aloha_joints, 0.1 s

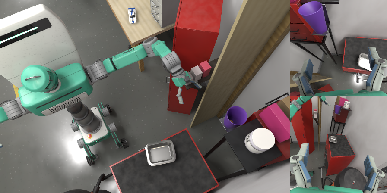R joints 153 72 70 102 -23 -62 145, 399 -296 1495, 32 90 -31, 95 -32 4, 116. L joints 155 77 66 87 84 81 24, 501 651 1419, 77 16 -62, 26 -96 8, 116. Torso joints 390. Base. Camera 861 274 2584, -37 13 -92, 45 89 -5
[2.697, 1.349, 1.159, 1.521, 1.475, 1.419, 0.413, 1.00, 2.663, 1.262, 1.225, 1.787, -0.405, -1.080, 2.539, 1.00, 0.390, 0.000, 0.000, 0.000]

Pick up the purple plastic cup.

[2.646, 1.396, 1.125, 1.499, 1.353, 1.214, 0.390, 1.00, 2.663, 1.262, 1.224, 1.787, -0.404, -1.080, 2.538, 1.00, 0.390, 0.000, 0.000, 0.000]
